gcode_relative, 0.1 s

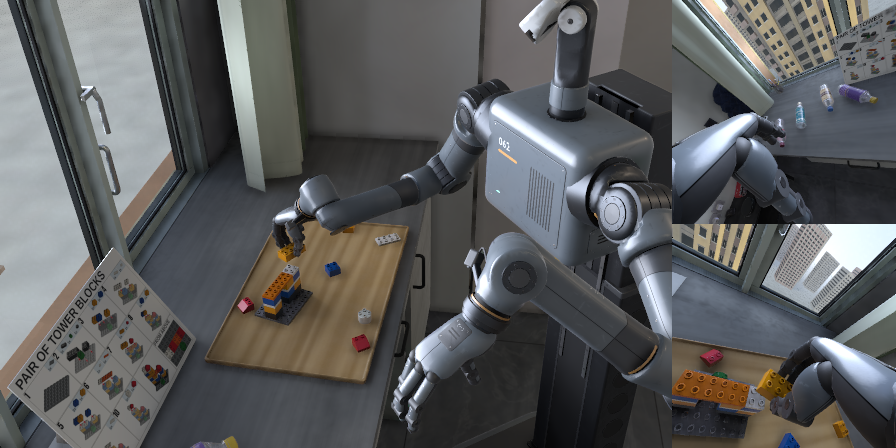R 451 -465 138, 1 0 -100, 33 -94 0, 25, tips 17 25 123, 25 67 124, 6 67 125, -13 42 57. L 511 326 424, 0 0 -100, -100 0 0, 96, tips 17 13 122, 29 -106 123, 6 -107 125, -18 -107 121. Base. Camera 899 954 1240, -31 -76 -58, -91 42 -7

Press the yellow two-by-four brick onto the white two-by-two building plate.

T1 G91 G1 X4.0 Y6.8 Z0.6 A0.0 B0.0 C4.2 S10.6
